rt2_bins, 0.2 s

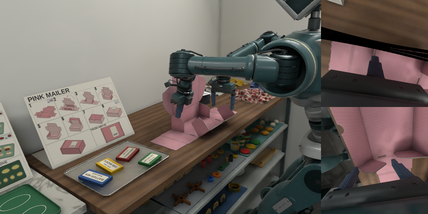R 432 -114 870, 0 0 -100, 100 -1 0, 94. L 540 117 867, 27 0 -96, -1 -100 0, 0. Base. Camera -240 1124 1340, 63 -71 -32, -76 -65 -4

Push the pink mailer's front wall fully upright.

0 135 126 130 128 127 128 55 128 128 128 128 128 128 253 128 128 128
